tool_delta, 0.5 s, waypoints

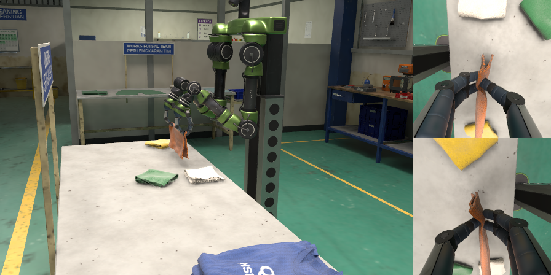R -185 461 2227, 8 100 3, 94 -9 32, 0, tips 0 -8 145, 12 9 146, -12 7 146. L -110 460 2010, 8 100 3, -94 9 -32, 0, tips 0 3 145, 12 -11 147, -12 -11 146. Base. Camera 1441, 0 23 97, 100 -1 0

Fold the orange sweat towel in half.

R500504500500500500500t500525485i500480490m500480490 L500496501499500500501t500475483i500522490m500521490 B500500500
